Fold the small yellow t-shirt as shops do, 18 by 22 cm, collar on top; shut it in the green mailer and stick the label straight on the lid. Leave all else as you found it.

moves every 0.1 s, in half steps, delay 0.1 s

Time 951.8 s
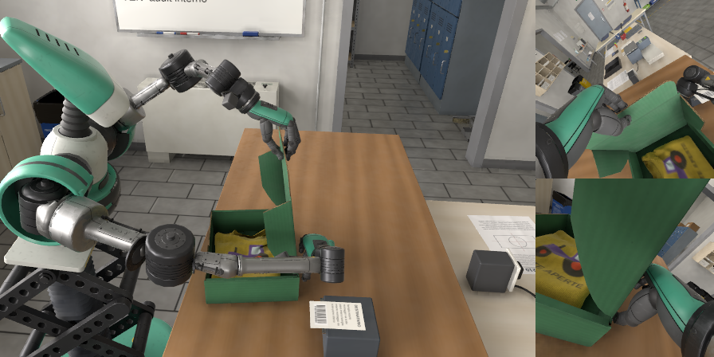C529 R525684468487592537501463593064t515508624i521586626m504586625r488587622l472589609e453639419 L509616479514599494401514500000t516456622i521443625m505442625r487443622l472444610e440587559

R493506505 L504496501
R495504504 L504498501501500502500t501487495r500501500l500503499
hold
L500498500
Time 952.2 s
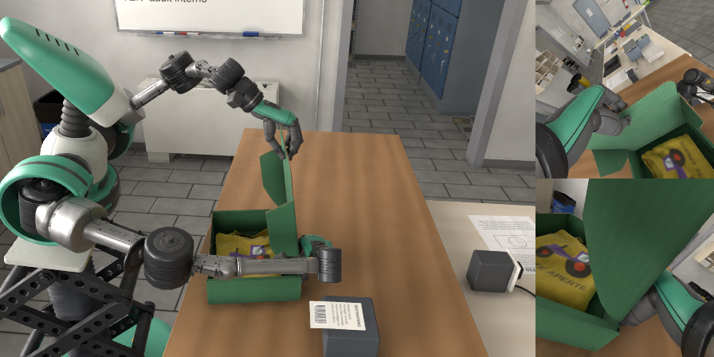C529 R524686469487592536501463593064t515507625i521586626m504586625r488587622l472589609e452640417 L510616479512599495401512500000t516456622i521443625m505442625r488443622l472445610e440588557

Lt501487494l500500499
hold
L498498501499500498500
L498498501500500494500
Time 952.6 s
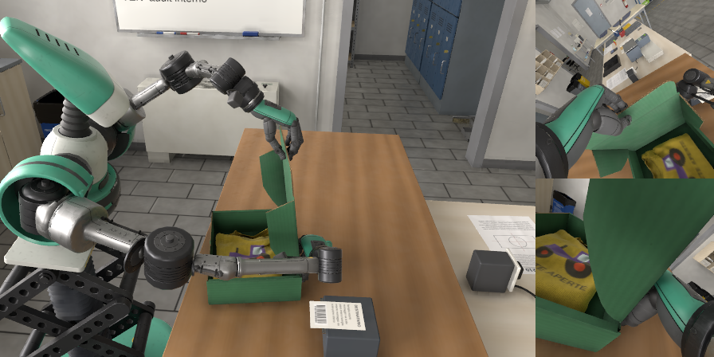C529 R524686469487592536501463593064t515507625i521586626m504586625r488587622l472589609e452640418 L510616479512599495401512500000t516456622i521443625m505442625r488443622l472445609e440588557

L496498501500500489500l501499500
L496498499501500485500
L494498500502500480500
L493498498502500474500e488484515
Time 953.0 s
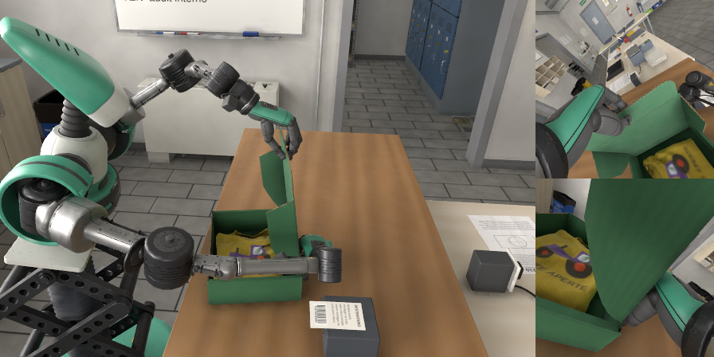C529 R524686469487592536501463593064t515507625i521586626m504586625r488587622l472589609e452640418 L510616479521598495402521500000t517456622i521443625m505442625r488443622l473443609e440587559

L491500499503500472500
L492500501503500472500
L492500501501500472500
L494502500501498472500
